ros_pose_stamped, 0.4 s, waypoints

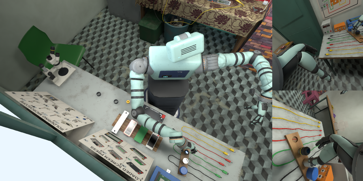R 595 75 98, 35 -1 -94, 4 100 1, 46, tips 13 10 104, 18 69 105, 3 69 106. L 404 436 228, 5 -31 -95, -99 -10 -2, 81, tips 13 10 103, 18 -89 104, 3 -90 105. Base. Camera 711 -192 1159, -46 -6 -89, -2 100 -5
right_pose: {position: {x: 0.5955, y: 0.0747, z: 0.0975}, orientation: {x: 0.019, y: 0.984, z: -0.001, w: 0.175}}
right_gripper: {position: 0.0458}
right_thumb: {thumb_x: 0.0130, thumb_y: 0.0104, thumb_z: 0.1043}
right_index: {index_x: 0.0180, index_y: 0.0689, index_z: 0.1054}
right_middle: {middle_x: 0.0032, middle_y: 0.0688, middle_z: 0.1056}
left_pose: {position: {x: 0.4039, y: 0.4362, z: 0.2283}, orientation: {x: 0.730, y: -0.665, z: 0.126, w: 0.098}}
left_gripper: {position: 0.0806}
left_thumb: {thumb_x: 0.0127, thumb_y: 0.0103, thumb_z: 0.1033}
left_index: {index_x: 0.0178, index_y: -0.0890, index_z: 0.1043}
left_middle: {middle_x: 0.0034, middle_y: -0.0895, middle_z: 0.1052}
base: {forward: 0.0000, left: 0.0000, turn_left: 0.000}

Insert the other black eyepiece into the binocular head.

right_pose: {position: {x: 0.5984, y: 0.0823, z: 0.0923}, orientation: {x: 0.017, y: 0.984, z: -0.001, w: 0.176}}
right_gripper: {position: 0.0457}
right_thumb: {thumb_x: 0.0129, thumb_y: 0.0106, thumb_z: 0.1043}
right_index: {index_x: 0.0180, index_y: 0.0692, index_z: 0.1054}
right_middle: {middle_x: 0.0032, middle_y: 0.0690, middle_z: 0.1056}
left_pose: {position: {x: 0.4039, y: 0.4362, z: 0.2284}, orientation: {x: 0.730, y: -0.665, z: 0.126, w: 0.098}}
base: {forward: 0.0000, left: 0.0001, turn_left: 0.000}
